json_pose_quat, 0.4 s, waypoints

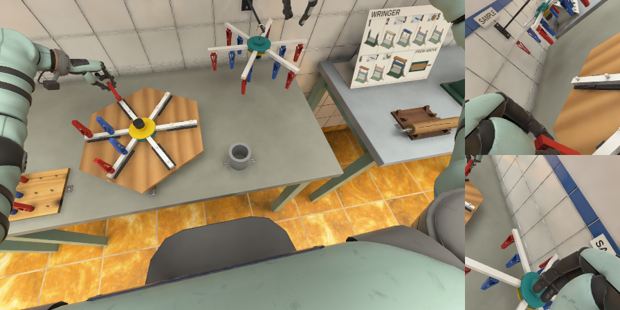R 580 -266 352, 0 0 -100, 82 57 0, 26, tips 13 20 105, 18 59 105, 3 59 105. L 656 280 156, 6 -12 -99, -53 84 -14, 0, tips 13 -32 104, 14 -51 106, 5 -38 53. Base. Camera 108 -14 587, 46 -10 -88, -19 -98 2
{"right": {"position": [0.580, -0.266, 0.352], "rotation": [0.001, 0.465, 0.885, 0.000], "gripper": 0.026, "thumb": [0.013, 0.020, 0.105], "index": [0.018, 0.059, 0.105], "middle": [0.003, 0.059, 0.105]}, "left": {"position": [0.656, 0.280, 0.156], "rotation": [0.013, -0.278, 0.958, -0.069], "gripper": 0.000, "thumb": [0.013, -0.032, 0.104], "index": [0.014, -0.051, 0.106], "middle": [0.005, -0.038, 0.053]}, "base": [0.000, 0.000, 0.000]}

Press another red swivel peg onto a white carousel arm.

{"right": {"rotation": [0.000, 0.460, 0.888, 0.001], "gripper": 0.025}, "left": {"position": [0.656, 0.280, 0.150], "rotation": [0.012, -0.277, 0.958, -0.068], "thumb": [0.015, -0.046, 0.099], "index": [0.016, -0.036, 0.100]}}
